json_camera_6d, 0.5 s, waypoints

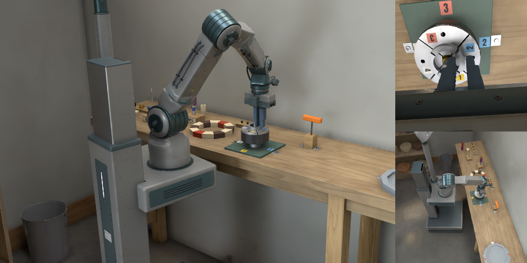R 235 -31 1987, 4 94 33, 75 19 -64, 14. Base. Camera 720, -4 -95 -32
{"arm": {"position": [0.235, -0.031, 1.987], "rotation": [0.665, -0.270, 0.697, 0.746, 0.194, -0.637], "gripper": 0.014}, "base": [0.000, 0.000, 0.000]}

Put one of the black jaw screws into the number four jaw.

{"arm": {"position": [0.239, -0.082, 2.025], "rotation": [0.896, -0.168, 0.411, 0.443, 0.275, -0.854], "gripper": 0.014}, "base": [0.000, 0.000, 0.000]}
